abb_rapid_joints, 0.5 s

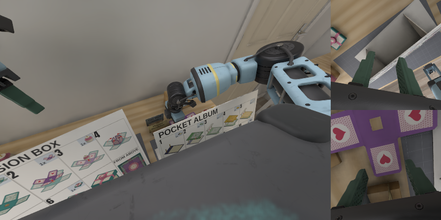R joints 111 40 -115 113 -99 67 -18, 422 -180 857, 0 1 -100, -100 -4 0, 62. L joints 132 45 -85 110 112 -104 22, 420 204 1172, 0 0 -100, -71 -70 0, 36. Torso joints 458. Base. Head -22 53. Camera 151 -28 1366, 56 -22 -80, -37 -93 0
T_ROB_R: MoveAbsJ [111.2,40.0,-115.0,112.9,-99.1,67.1,-17.8], vmax, fine, tool0;
T_ROB_R: g_MoveTo 62.0;
T_ROB_L: MoveAbsJ [132.2,45.3,-84.7,109.5,112.1,-103.8,22.3], vmax, fine, tool0;
T_ROB_L: g_MoveTo 36.2;
Set_torso [457.8];
Set_base [0.0,0.0,0.0];
Set_head [-21.7,52.7];

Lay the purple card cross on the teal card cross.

T_ROB_R: MoveAbsJ [109.1,39.5,-115.6,111.6,-101.0,65.6,-17.8], vmax, fine, tool0;
Set_base [-0.2,0.3,0.0];
Set_head [-21.6,52.6];
